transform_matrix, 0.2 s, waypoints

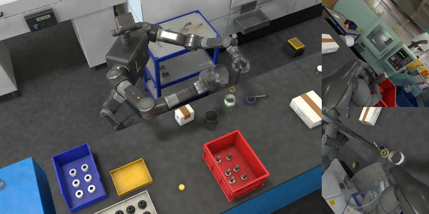R 563 -9 255, -23 95 -21, 73 3 -68, 96, tips 14 -10 122, 20 122 112, 3 117 120, -13 113 118, -28 111 98. L 695 -46 361, -2 -98 -18, -100 0 8, 1, tips 17 -35 105, 19 -58 107, 7 -45 63, -10 -43 56, -22 -42 51. Camera 752 -1236 1641, -24 53 -81, 93 36 -5
right matrix: 0.637 0.734 -0.233 0.563 0.315 0.029 0.949 -0.009 0.703 -0.678 -0.213 0.255; gripper: 0.096; thumb: 0.014 -0.010 0.122; index: 0.020 0.122 0.112; middle: 0.003 0.117 0.120; ring: -0.013 0.113 0.118; little: -0.028 0.111 0.098
left matrix: 0.077 -0.997 -0.016 0.695 -0.177 0.002 -0.984 -0.046 0.981 0.079 -0.177 0.361; gripper: 0.001; thumb: 0.017 -0.035 0.105; index: 0.019 -0.058 0.107; middle: 0.007 -0.045 0.063; ring: -0.010 -0.043 0.056; little: -0.022 -0.042 0.051

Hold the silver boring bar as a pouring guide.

right matrix: 0.671 0.700 -0.243 0.575 0.306 0.037 0.951 -0.013 0.675 -0.713 -0.190 0.256; thumb: 0.016 0.023 0.124; index: 0.020 0.114 0.117; middle: 0.003 0.095 0.124; ring: -0.013 0.108 0.120; little: -0.028 0.112 0.096
left matrix: 0.086 -0.996 -0.018 0.695 -0.143 0.006 -0.990 -0.046 0.986 0.088 -0.142 0.358; gripper: 0.000; thumb: 0.020 -0.054 0.095; index: 0.024 -0.036 0.090; ring: -0.011 -0.043 0.056
